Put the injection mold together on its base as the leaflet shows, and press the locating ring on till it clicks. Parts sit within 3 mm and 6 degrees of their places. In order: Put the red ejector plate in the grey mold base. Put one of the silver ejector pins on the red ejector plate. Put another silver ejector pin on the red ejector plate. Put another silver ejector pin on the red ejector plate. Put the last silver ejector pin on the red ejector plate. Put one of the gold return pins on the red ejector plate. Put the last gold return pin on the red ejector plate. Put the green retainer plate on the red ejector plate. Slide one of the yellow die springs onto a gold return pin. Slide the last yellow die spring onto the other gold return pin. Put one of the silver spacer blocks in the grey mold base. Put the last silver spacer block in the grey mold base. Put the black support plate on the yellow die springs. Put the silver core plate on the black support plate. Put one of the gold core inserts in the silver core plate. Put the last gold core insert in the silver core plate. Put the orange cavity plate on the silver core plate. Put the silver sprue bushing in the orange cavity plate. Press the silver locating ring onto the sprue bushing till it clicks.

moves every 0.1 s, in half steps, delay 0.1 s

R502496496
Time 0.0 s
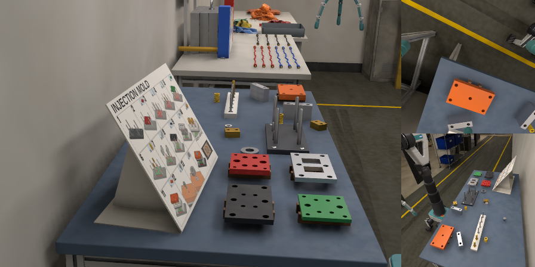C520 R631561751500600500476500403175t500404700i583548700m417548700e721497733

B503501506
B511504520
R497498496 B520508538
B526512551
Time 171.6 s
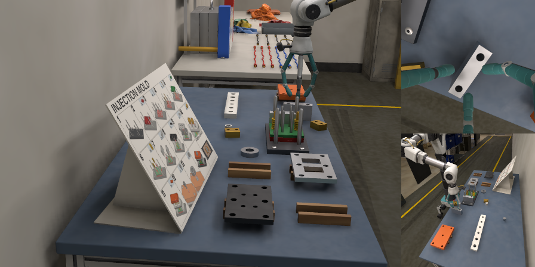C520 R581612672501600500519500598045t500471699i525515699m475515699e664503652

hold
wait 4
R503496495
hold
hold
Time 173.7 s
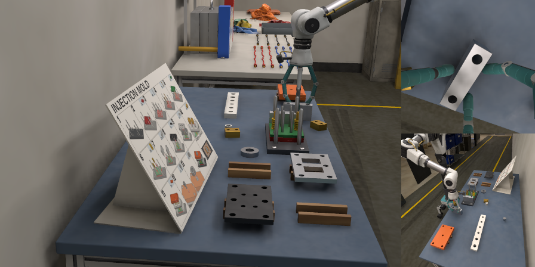C520 R582622674500600500521500598045t500472699i525514699m475515699e661505652

Ri496498500m504498500
Rt500504500i496498500m504498500
Rt500504500i496498500m504498500
Rt500499500i496497500m504497500
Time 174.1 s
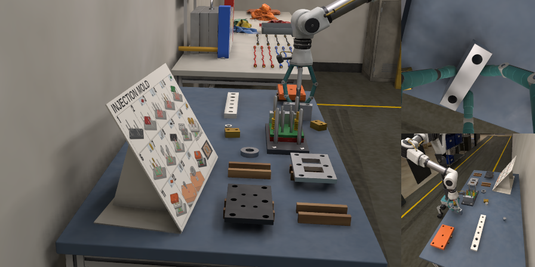C520 R582622673500600500521500598035t500476699i520512699m480512699e661505652

Ri501500500m504497500
Ri501500500m504497500
Rm504497500
Rm505496500
Rm505496499
Rt500503499i496497499m505496498
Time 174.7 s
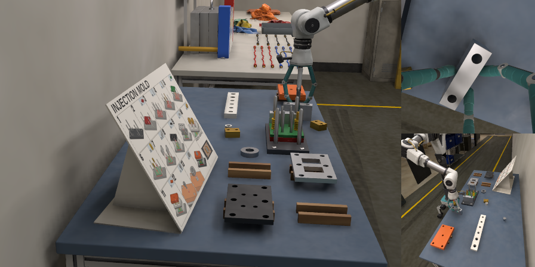C520 R582622674500600500521500598033t500474699i520512700m484510700e661505652

Rt500512497i485491495m514491494
Rt500520494i476486490m523485489
Rt500523493i477485490m523483489
Rt500525492i486486494m516482492
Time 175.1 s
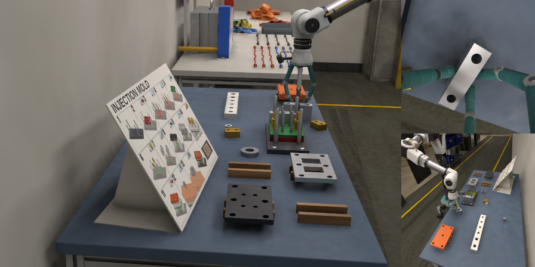C520 R582622674500600500521500598018t500475699i507509696m495509696e661505652

Ri492486496m511482493
Rt500523493i493485496m511481493
Ri493484495m510480493
Ri493483495m509479493
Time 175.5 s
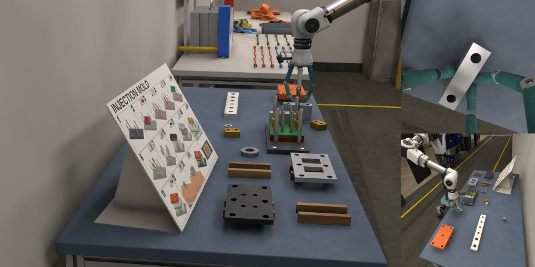C520 R582622674500600500521500598017t500475699i507508696m496508697e661505652

hold
R499486488t500524492i494483495m507479493
R496470473500498500500
R489446452t500525492i496483495m506478493
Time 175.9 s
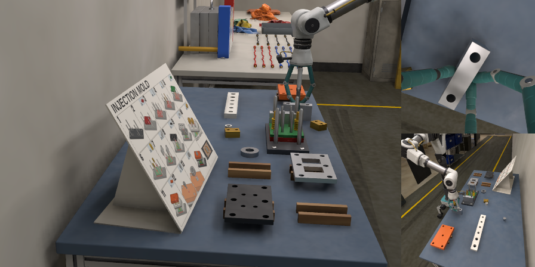C520 R582621673500600500521500598017t500474699i507507696m496507697e661505652

R485422429500496500500
R481402414500496500500t500526492i497484496m504478494
R479394406500494500500
R478394403i498484496m503479494
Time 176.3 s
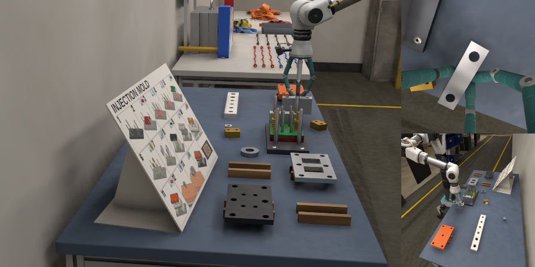C520 R578609662500600500519499598017t500473699i507506696m496506697e665502653

R477396400500496500500
R475404395498496499500i499483496
R473414387498494499500
R472430380498494499500e458484494
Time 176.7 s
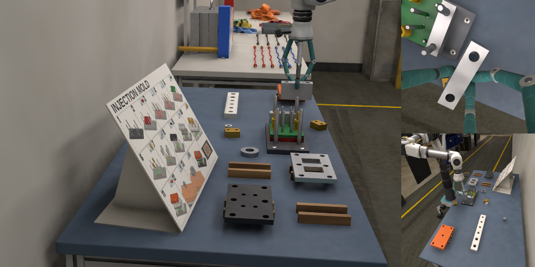C520 R574593645500600501516499599017t500473699i508506696m496506697e663500652

R469444372500494500500e446484490
R469460367500494500500e438486486
R468476362500492500500e429492481
R469486365498492499500e424494477
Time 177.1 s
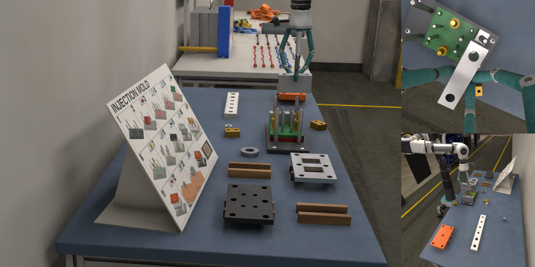C520 R568584624500600501513499599017t500473699i508506696m496506697e653497650

R470492370498494499500t500528491i499483497m503480495e423496474
R475502391498496499500e434500475
R482516417500496500500e450506479
R491520448e469508486
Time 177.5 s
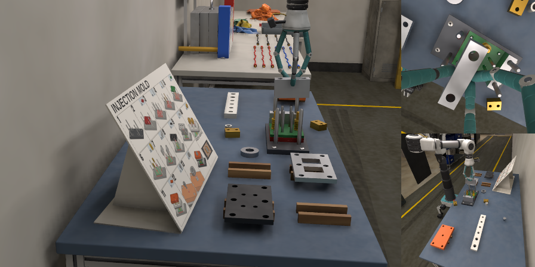C520 R562584604501600501509499600017t500473699i508506697m496506697e640497646

R498514474
hold
hold
hold
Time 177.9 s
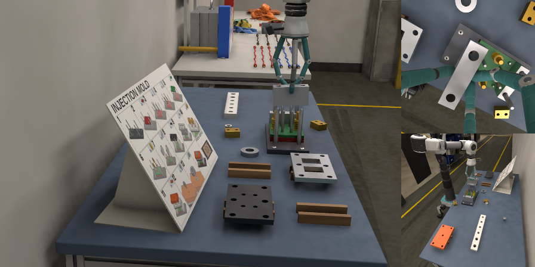C520 R561587599501600501508499600017t500473699i508506697m496506697e638498645

R501496498499500502500
R503496499
R504496500498502504500
R504498500497504505500
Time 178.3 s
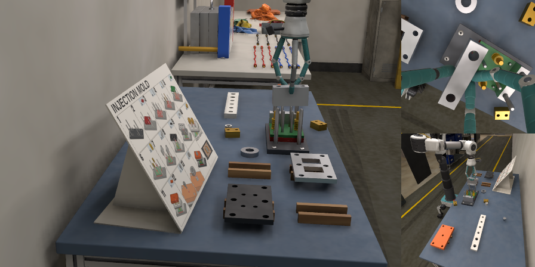C520 R561587600500600500509500600017t500473699i508506697m496506697e639498645

R504498500499506506500
R504500500
R504500500499504502500
R503502499500504500500
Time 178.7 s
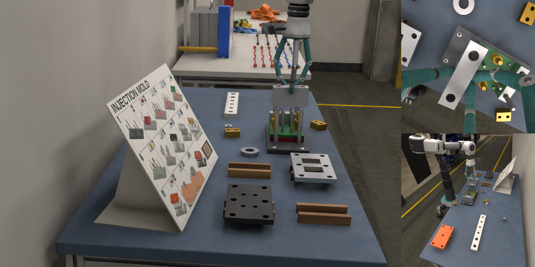C520 R561588600497600500511501599017t500473699i508506697m496506697e641498646

R503502499
R503506499
R503508499
R504508497
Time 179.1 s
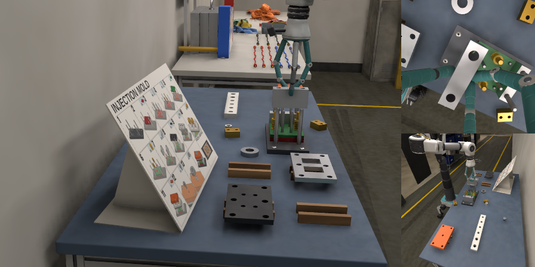C520 R561590600498600500513500599017t500473699i508506697m496506697e641499646

R502508496
R502508496
R502508496
hold
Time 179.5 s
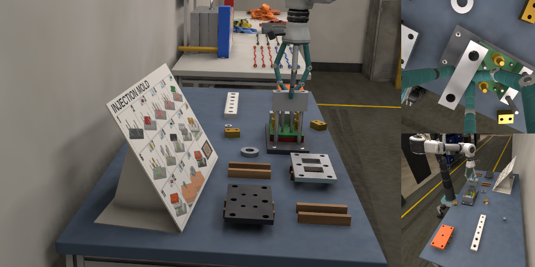C520 R561592600498600500513501599017t500473699i508506697m496506697e641500646

hold
hold
hold
R501516498
R501538498
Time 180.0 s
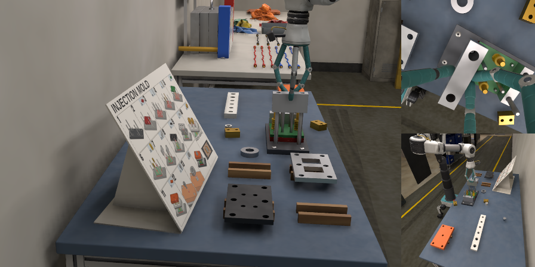C520 R561593600497600500513501599017t500473699i508506697m496506697e640500646

R503560499
R502568496
R504574497e489520495
R502574496
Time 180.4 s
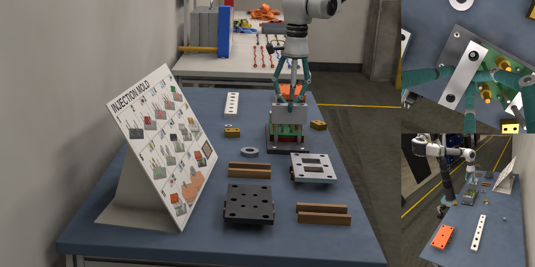C520 R562605600498600500513501599017t500473699i508506697m496506697e638504645

R501564498
R501550498
R501538498
R501528498
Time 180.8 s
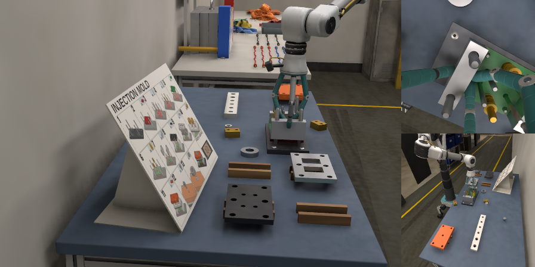C520 R561615600498600500513500599017t500473699i508506697m496506697e636507644

R502516496
hold
hold
hold
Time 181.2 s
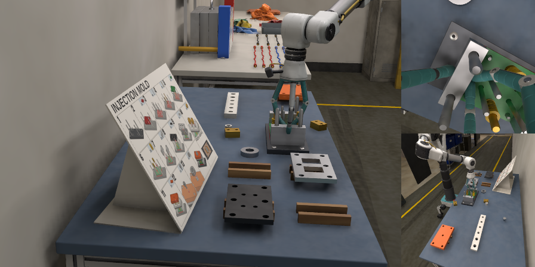C520 R561618600497600500513501599017t500473699i508506697m496507697e636508643

R501498498t500521494i498488497m505491497
Rt500507498i499496499m501495499
Rt500499500i501500500m499500500
Rt500499500i502500500m498500500
Rt500499500i503500500m498500500
Rt500498500i503501500m497501500
Rt500495500i508503501m492503501
Rt500493500i516507501m482507501
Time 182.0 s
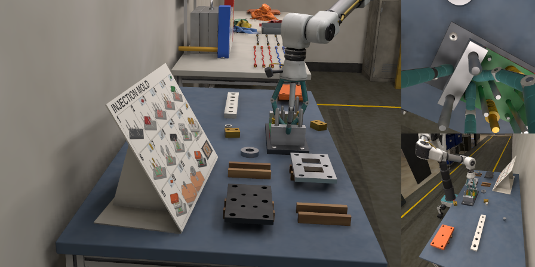C520 R561618600497600500513501599024t500469699i511508697m493508697e636509643

Rt500496500i513506502m483506501
Rt500500501m489504501
Rt500503500
Rt500504500
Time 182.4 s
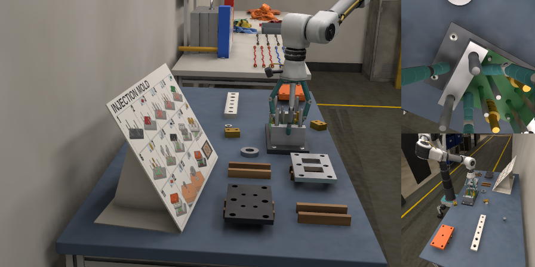C520 R561618600497600500513501599049t500465700i525514699m476515699e636509643

Rt500504500
Rt500504500
hold
hold
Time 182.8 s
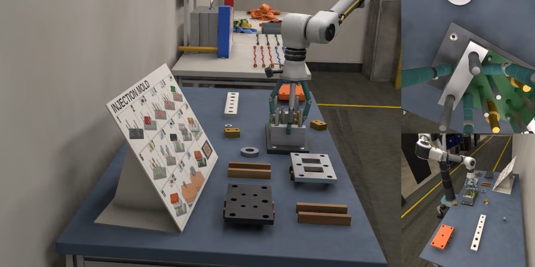C520 R561618600498600500513501599046t500470699i525514699m475515699e636509643

hold
R503472499t500494500i506503500m494503500
R501446498t500489500i510506500m489506500
R502412496t500484500i514509500m486508500
R501398494t500483500i515509500m485508500
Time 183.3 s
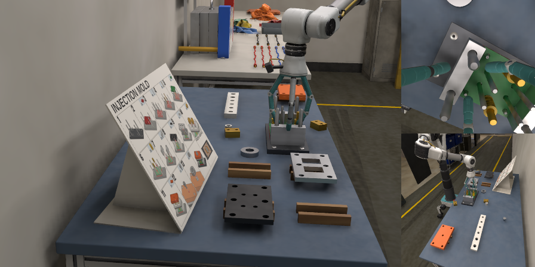C520 R561611600497600500513501599068t500459699i534520699m465520699e638506644

R498402483501494498500t500483500i516509500m485509500e503462504
R491420466501488498500t500483500i516509500m484509500e485468494
R484450449501478498500t500483500i515509500m485509500
R478474434501472498500t500483500i515509500m485509500
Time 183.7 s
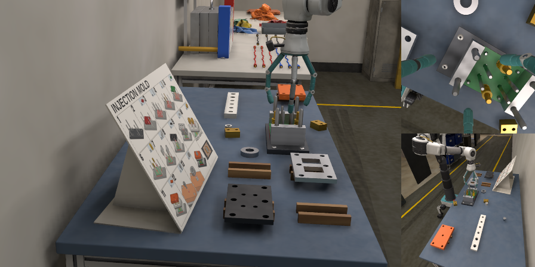C520 R560597596497600500507500600114t500436700i555531700m446532699e636501644

R471490420501466498500t500484500i514508500m485508500
R465498406503460499500
R464506396502456501500
R461512392500454500500m499501500
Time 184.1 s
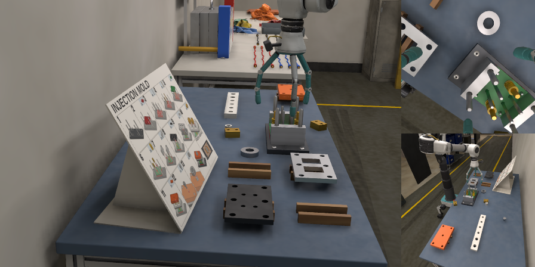C520 R554596582498600500485499599145t500421700i568539700m431539700e624501637

R461518392500454500500e424512438
R460522389500452500500e421508430
R460524389502452501500
R463526389502452501500
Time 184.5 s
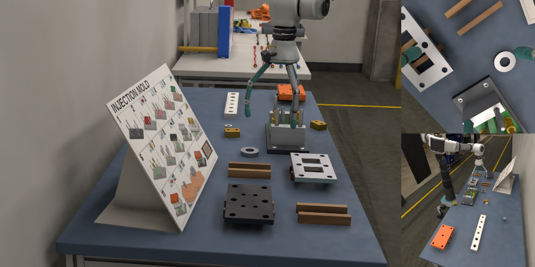C520 R547600564499600500458499591146t500421700i568539700m431540700e610503626

R462524390500452500500
R460524389500452500500
R460524389500452500500e440518411
R461524388500452500500e443518405
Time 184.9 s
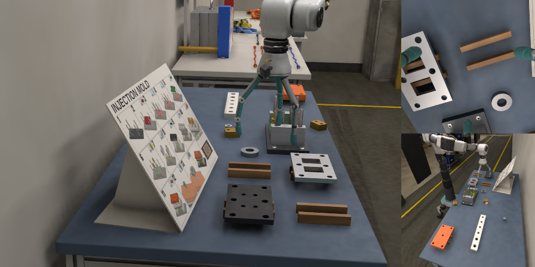C520 R539605546500600501435499576146t500421700i568539700m431540700e599507611

R461522388499452502500e448518404
R461524388499452502500e453522399
R460524389499452502500e457522395
R460524389500454500500
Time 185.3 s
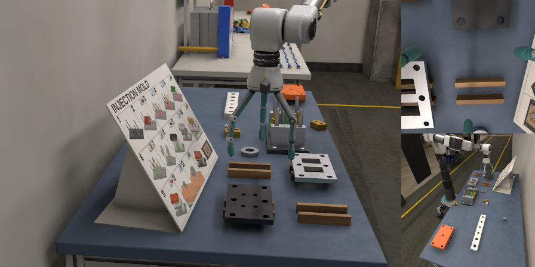C520 R532609527500600500416500554146t500421700i568539700m431540700e590509594

R460524389502454501500
R460524389502452501500
R462524390499452502500
R464522396499454502500
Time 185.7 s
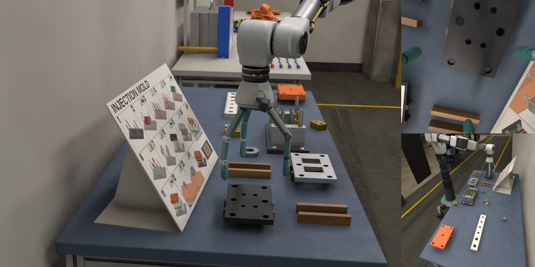C520 R524614509500600501404500529146t500421700i568539700m431540700e584514573

R470518410499462502500e495520392
R478514430499470502500
R486506457
hold
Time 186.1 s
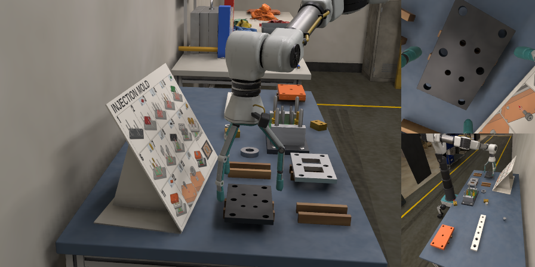C520 R519617497500600500401500510146t500421700i568539700m431540700e583517558

hold
hold
hold
hold
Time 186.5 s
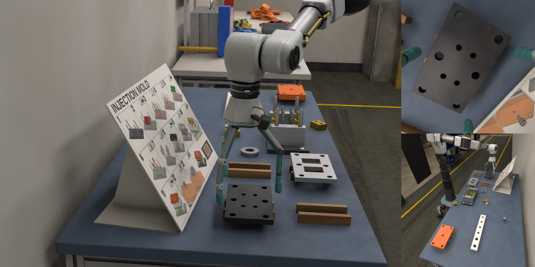C520 R519617496500600500400500510146t500421700i568539700m431540700e584517557

hold
R503500499
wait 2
R503510499503498499500
R504522497
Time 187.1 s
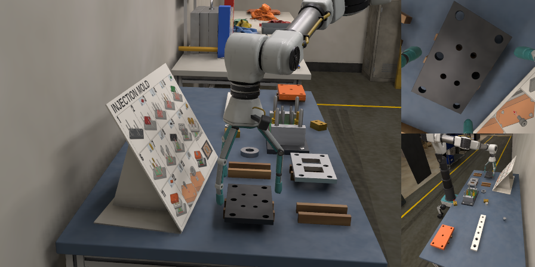C520 R519618496500600500400500509146t500421700i568539700m431540700e584518557

R504532497
R502532496
R501530498
R501526498
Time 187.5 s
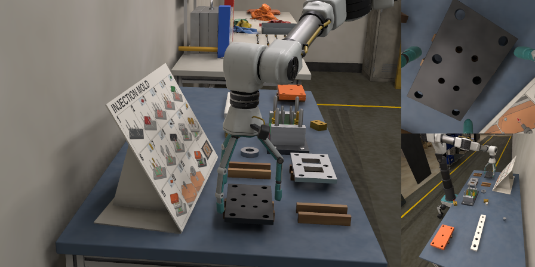C520 R519623496500600501400500509146t500421700i568539700m431540700e584521554

R503518499
hold
R503500499
hold
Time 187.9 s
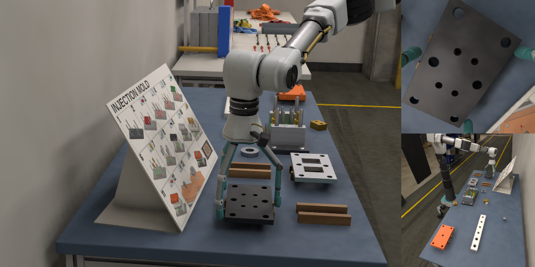C520 R519626496500600501400500509146t500421700i568539700m431540700e585523553

hold
Rt500504500i496498500m504498500
hold
Rt500504500i496498500m504497500
Rt500505500i496497500m504497500
Ri496497500m504497500
Rt500499500i496497500m504498500
